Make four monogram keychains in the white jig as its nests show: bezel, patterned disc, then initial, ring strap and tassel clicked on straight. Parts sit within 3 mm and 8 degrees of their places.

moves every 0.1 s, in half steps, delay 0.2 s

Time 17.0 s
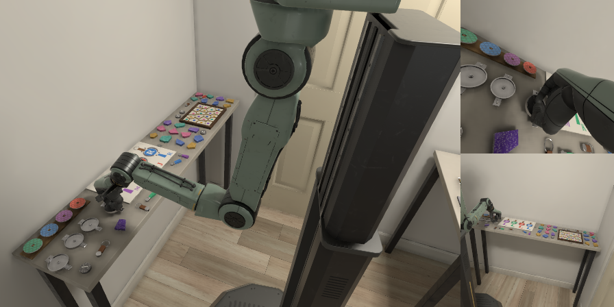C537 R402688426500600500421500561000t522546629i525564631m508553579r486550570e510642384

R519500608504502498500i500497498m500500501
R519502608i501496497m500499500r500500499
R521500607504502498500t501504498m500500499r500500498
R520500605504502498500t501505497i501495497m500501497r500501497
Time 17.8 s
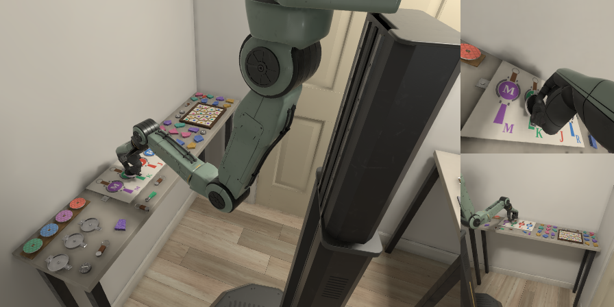C537 R410684468502600503422500562000t522546629i525564631m508554578r486551569e502639397

R520500605504500498500
R519502603504502500500
R517508593504502500500
R514514577
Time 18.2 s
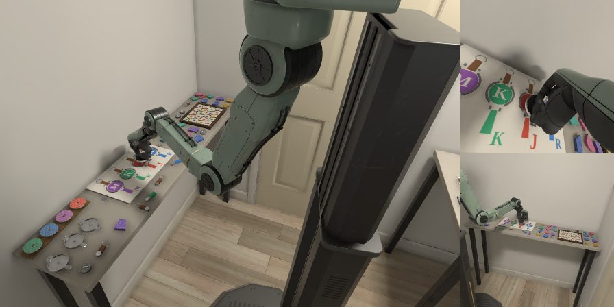C537 R414684492503600505422499562000t522546629i525564631m508554576r486552568e496635410

R509520544504500498500
R503524516
R500516500
R499504498
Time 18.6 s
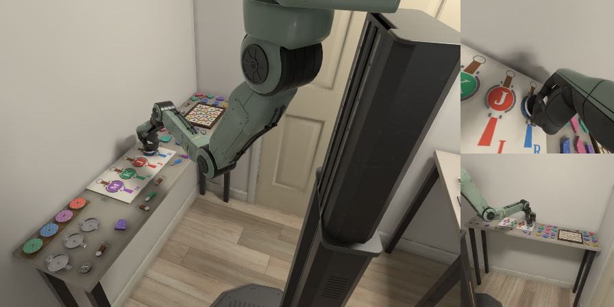C537 R418687508504600507422499563000t522546629i525564631m508554576r486552568e493630420

hold
hold
hold
R498502501501492502500
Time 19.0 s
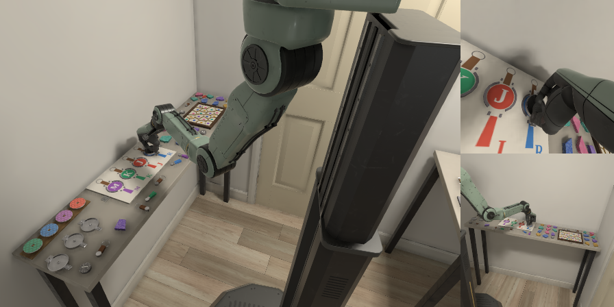C537 R418689509504600507422498563000t522546629i525564631m508554576r486552568e493630420

R496506502499484503500
R496506500499486503500
R497502497
R498500495
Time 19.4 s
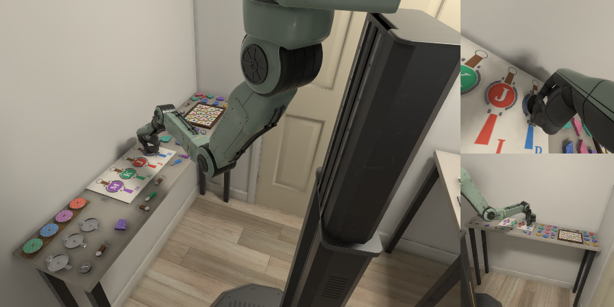C537 R417690509503600508419498558000t522546629i525564631m508554576r486552568e493629421

R498500495
R498500496498500501500
R498502496
R498502496495500502500
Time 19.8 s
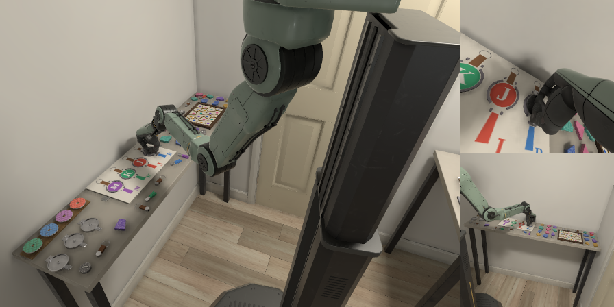C537 R417691508502600508417497556000t522546629i525564631m508554576r486552568e493629421

R499502498490500502500
R499504498490500502500
R500504500493500503500t501505498i501496498
Rt500502499i500498499
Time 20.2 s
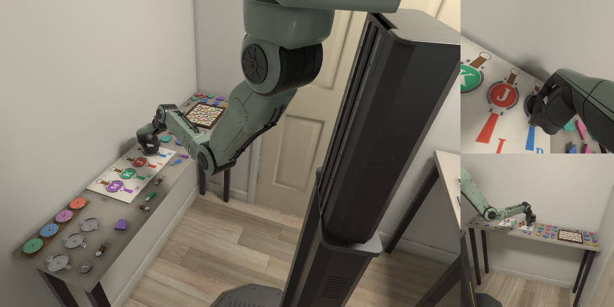C537 R417691508500600504417498556000t522546629i525564631m508554576r486552568e493628423

Rt500499500i500501500
hold
Rt500498500i500502500
Rt500497500i499504500m500499504r500499503
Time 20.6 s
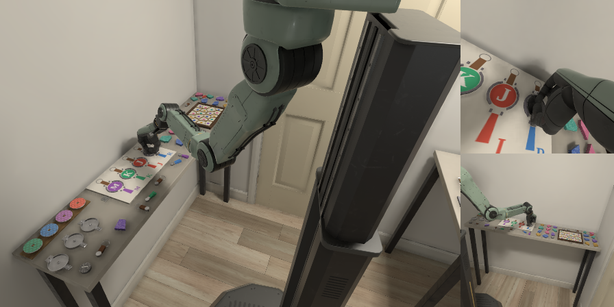C537 R417691508499600500417499556000t522546629i525564631m508554576r486552568e493628424

Rt500494500i499507500m500499507r500499506
Rt500496500m500500507r500499506
Rt500498500m500501505r500499506
Rm500500507r500498505
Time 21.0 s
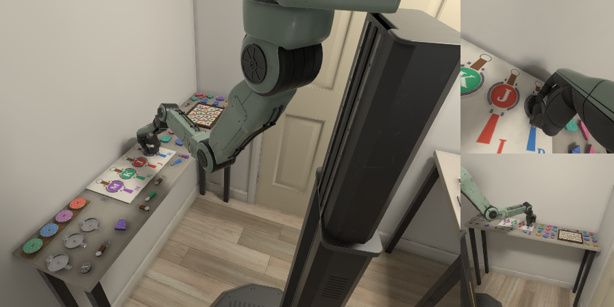C537 R416691508499600500417499556000t522542629i524569631m508553580r486551571e493628424

Rm500498505r500498505
Rm500499504
hold
hold
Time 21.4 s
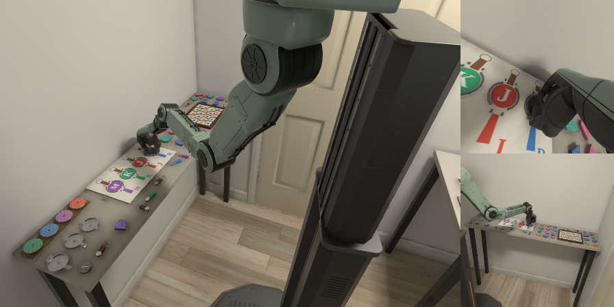C537 R416691508499600500417499556003t522540629i524572631m508552588r486549578e493628424

R500488500
R500474496t501499500i500501500
R496462476
R488462448t500499500
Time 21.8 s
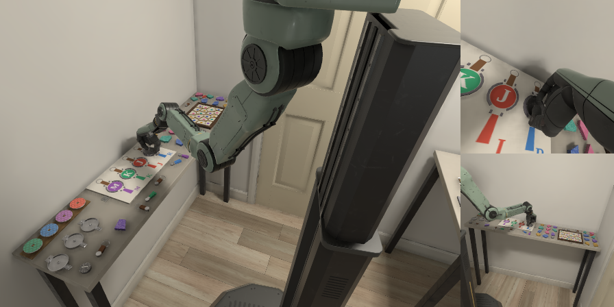C537 R416689508499600500417499556003t522540629i524572631m508552589r486548579e493628424

R481476421499502498500
R474494402
R471504395
R472504397
